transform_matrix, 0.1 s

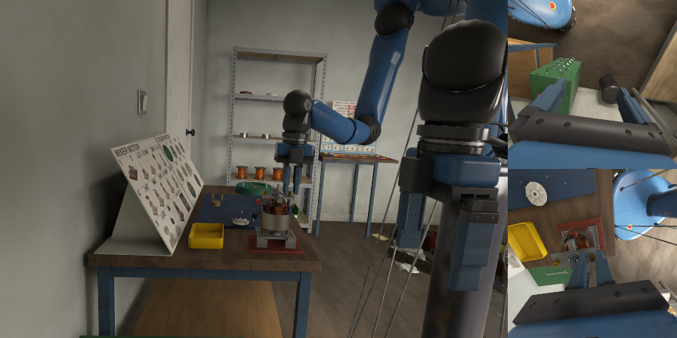R 419 17 162, 0 0 -100, -100 0 0, 17. L 346 510 201, 0 0 -100, 0 100 0, 94. Base. Camera 589 849 350, -8 -98 -16, -100 7 6
right matrix: 0.002 -1.000 0.002 0.419 -1.000 -0.002 0.001 0.017 -0.001 -0.002 -1.000 0.162; gripper: 0.017
left matrix: -1.000 0.000 0.000 0.346 0.000 1.000 0.001 0.510 0.000 0.001 -1.000 0.201; gripper: 0.094
base: 0.000 0.000 0.000

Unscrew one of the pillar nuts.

right matrix: -0.483 -0.875 0.001 0.419 -0.875 0.483 -0.001 0.017 0.000 -0.002 -1.000 0.163; gripper: 0.016
